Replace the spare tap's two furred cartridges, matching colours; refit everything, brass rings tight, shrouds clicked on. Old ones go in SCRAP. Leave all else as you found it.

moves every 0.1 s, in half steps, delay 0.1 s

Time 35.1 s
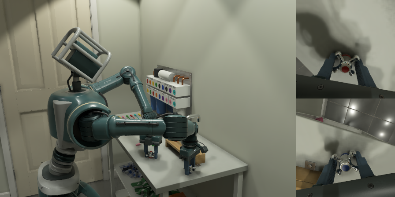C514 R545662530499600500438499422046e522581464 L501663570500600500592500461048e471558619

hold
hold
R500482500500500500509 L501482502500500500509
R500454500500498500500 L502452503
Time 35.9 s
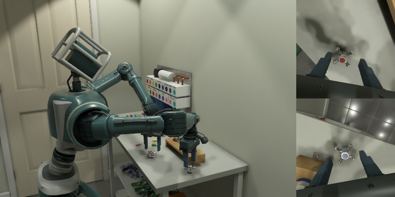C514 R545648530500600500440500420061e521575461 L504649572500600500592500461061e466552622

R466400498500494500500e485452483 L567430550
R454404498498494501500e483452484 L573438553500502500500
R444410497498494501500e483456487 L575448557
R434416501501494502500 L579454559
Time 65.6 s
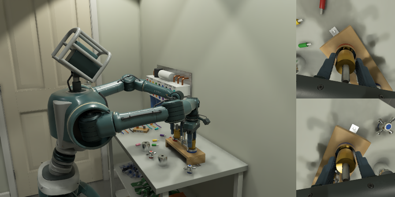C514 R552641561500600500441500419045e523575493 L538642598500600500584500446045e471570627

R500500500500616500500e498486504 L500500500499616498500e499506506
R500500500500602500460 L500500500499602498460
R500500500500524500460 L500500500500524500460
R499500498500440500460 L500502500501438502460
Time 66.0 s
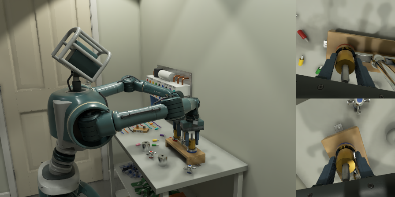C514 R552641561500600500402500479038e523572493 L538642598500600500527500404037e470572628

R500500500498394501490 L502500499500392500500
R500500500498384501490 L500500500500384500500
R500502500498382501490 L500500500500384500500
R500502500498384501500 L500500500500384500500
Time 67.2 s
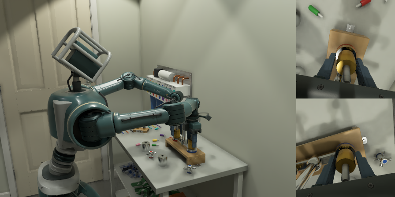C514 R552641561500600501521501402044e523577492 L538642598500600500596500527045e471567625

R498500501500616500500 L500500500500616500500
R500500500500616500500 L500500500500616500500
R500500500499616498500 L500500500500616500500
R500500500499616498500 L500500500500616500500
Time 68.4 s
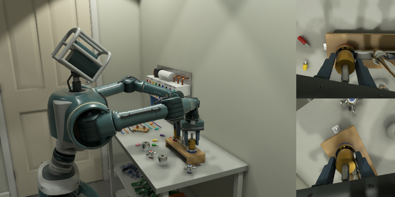C514 R552641561500600500401500487044e523572493 L538642598500600500520500402045e471572628

R500500500500394500460 L500500500500394500460
R500500500498396501464 L502500499500398500463
R500496500498420501500 L500496500500420500500
R500492500498442501500 L500492500500442500500
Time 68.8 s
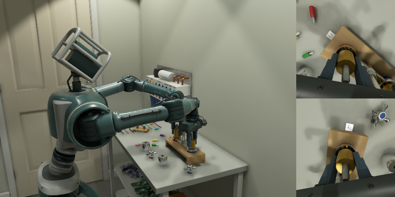C514 R552641561500600500435500424036e523574493 L538642598500600500580500439037e471571627

R500492500499432503500 L500492500500432500500e497480495
R500492500499408503500 L500492500500408500500e500482493
R499492498498394501500 L500492500500394500500e500484493
R498498501500392500500 L500492500500392500500
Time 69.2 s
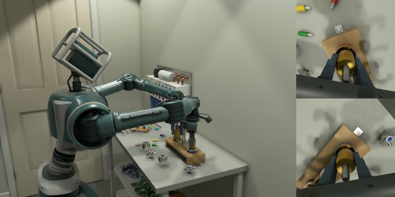C514 R552640561499600500485500401036e523575492 L538642598500600500600500491037e471568626

R500498500500392500500 L500492500500390500500
R500498500500400500500 L500492500500398500500
R499500498500434500500 L500492500500434500500
L499500498
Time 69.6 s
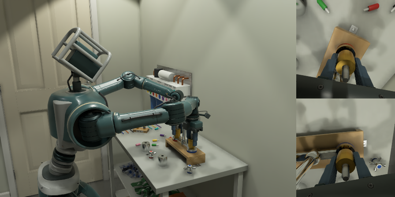C514 R552640561500600500554500416036e523576492 L538641598500600500580500560037e471566625

hold
hold
R500466500500502500500 L497468499500504500500
R500432500500506500500 L497432499500506500500
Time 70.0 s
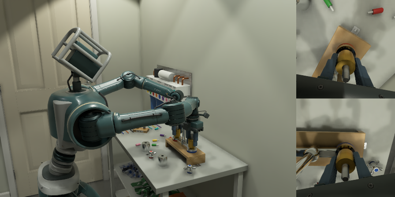C514 R552640561500600500558500419036e523577492 L538641598500600500577500563037e471565625

R497402499500512500500 L497400499500514500500
R492396495500516500500 L493394497500522500500
R476408477500518500500e491446470 L471412483500524500500
R453432454500520500500e494452440 L443442469500524500500
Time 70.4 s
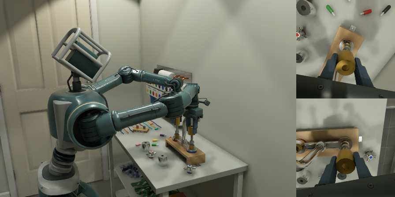C514 R552620560500600500551500414036e522569491 L537621597500600500584500554037e468558625

R434474435500520500500e496474418 L426494461501524502500
R428510429500520500500e495492409 L425544462501526502500
R432542432499520503500 L435580467499524503500
R435560437499520503500 L447592472498524501500
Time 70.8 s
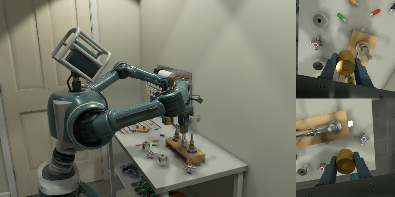C514 R538617547501600500538500408036e521562476 L522623590500600501593500538037e462552630

R441576443498518501500 L461600479500524500500
R450584451500518500500 L473604486500524500500
R460594462500520500500 L484602493500522500500
R471600473501520502500 L493592497500520500500e520542495
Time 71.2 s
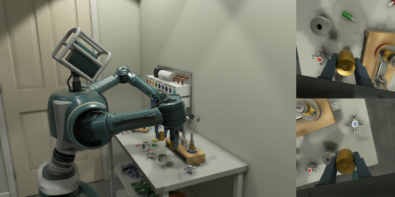C514 R527633536501600500525500403036e520567463 L515644586500600500598500521037e463559633

R483596484501518502500 L499572498500516500500e518534491
R492586491500514500500 L500554500500512500500e513528494
R496570498499512498500 L500538500500508500500
R498554501500510500500 L500528500
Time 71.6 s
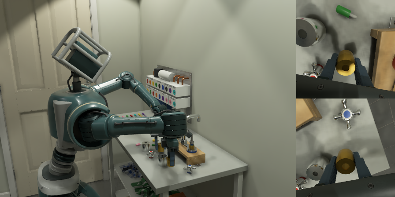C514 R523652533500600500513500401036e521576460 L514659585500600500599500510037e467567632

R500538500500506500500e504512510 L500514500500502500500
R502528499
R502514499
R500506500 L500508500500500500500
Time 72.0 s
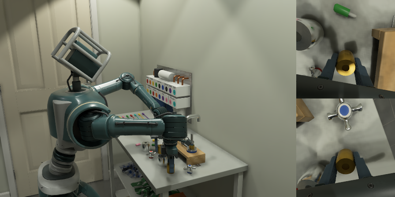C514 R523659533500600500509500400036e522580462 L514660585500600500600500509037e467568631

hold
hold
R500508500498500501514 L500508500500500500514
hold
hold
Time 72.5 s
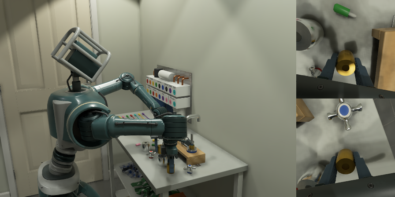C514 R523660533500600500509500400040e522580462 L514661585500600500600500509042e468569631

R500498500
R500480500500504500500 L500480500500502500500
R501448502500508500500 L500448500500506500500
R501414502500512500476 L500414500500510500475
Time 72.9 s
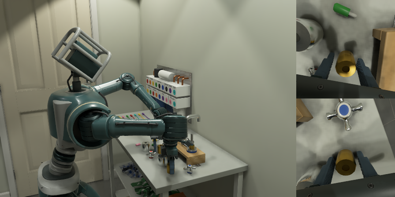C514 R523659533500600500508500400050e522580462 L514660585500600500600500508051e467568631

R499394503500516500500 L500394500500514500500
R500386507500518500500 L504386502500516500500
R502384515500516500500e490446504 L507384503500516500500
R510388527500516500500e492444521 L510384505500516500500
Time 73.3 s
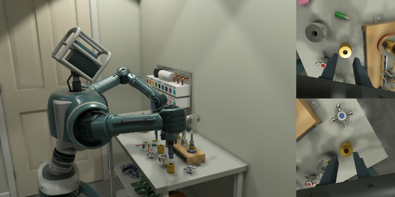C514 R523639533500600500497500400030e520571460 L515640586501600500600499499030e463559633

R521396541500518500500e495448538 L514386508498514501500
R538412554500518500500 L522388512499514503500
R559432565500516500500 L528390515501516502500
R576456568500516500500 L543400520500516500500
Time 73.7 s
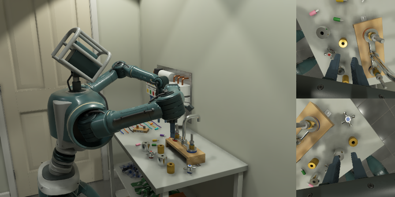C514 R528617541500600500485500401026e519560467 L518616587500600500599500489026e459550633

R587478571500518500500 L562418532500516500500
R588510565500518500500 L570468537500516500500
R583542557500516500500 L567532536500516500500
R560570540501516497500 L554582530500514500500
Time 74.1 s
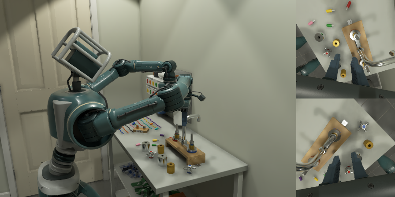C514 R544612555499600500473500404026e520560485 L529599593500600500597500477026e462548627

R530586519501516497500 L536606520502514499500
R509584504501512497500 L521608511501514497500
R502572499499510498500 L509602504501514497500e512542509
R500548500500506500500 L504586502500510500500e508532505
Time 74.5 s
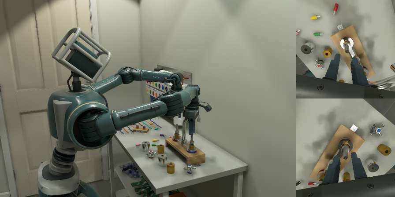C514 R552627561499600500463500407026e522568492 L537619598500600500594500467026e468560626

L500568500500508500500
R501504497 L500544500499506498500
L500520500
R500500500
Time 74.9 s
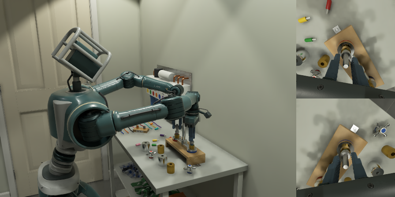C514 R552633561499600500460500408026e523571492 L538634598500600500592500460026e470566627

hold
hold
R500500500500500500474 L500500500500500500475
hold
hold
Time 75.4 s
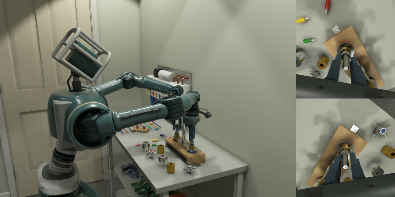C514 R552633561499600500460500408016e523571492 L538634598500600500592500460017e470566627

hold
hold
hold
R496484498 L498484501500498500500
R491456494 L495456503500494500500
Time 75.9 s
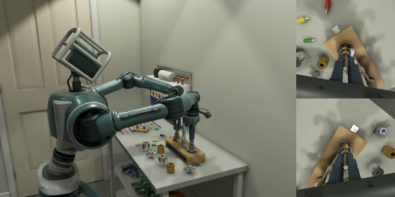C514 R552633561499600500460500408011e523571492 L538634598500600500592500460011e470566627

R471460480 L478452518500490500500
R442500463 L451478542500488500500
R428548453e504502434 L435514562501486502500
R432576455500500500500e503512444 L433540563501486502500
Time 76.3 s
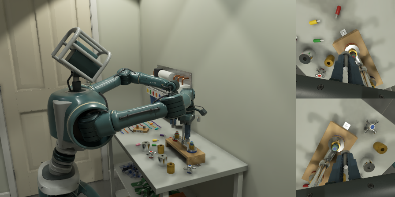C514 R544630555500600500460500408011e522568486 L531628604500600500594500467011e465561632

R445586464 L439562554501486502500
R457588473 L452578544500484500500
R472580482 L466584533500486500500
R486566490 L483582518500488500500
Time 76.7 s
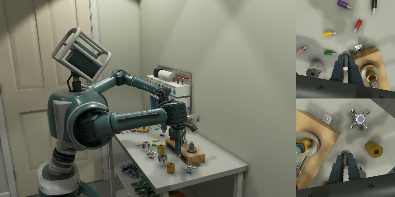C514 R534645549500600500460500408011e523572477 L520639614500600500597500476011e455564644

R495550496 L494572506500490500500
R499536498 L500556500500492500500
R500522500 L500542500500494500500
R500510500 L500530500
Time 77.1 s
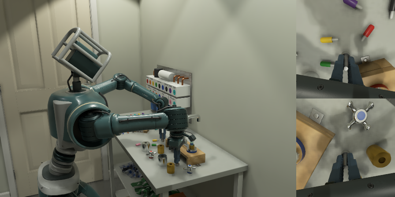C514 R532657547500600500460500408011e524577477 L518654616500600500599500484011e455571646

L500520500500498500500
hold
hold
R500506500500500500515 L501506502500500500515
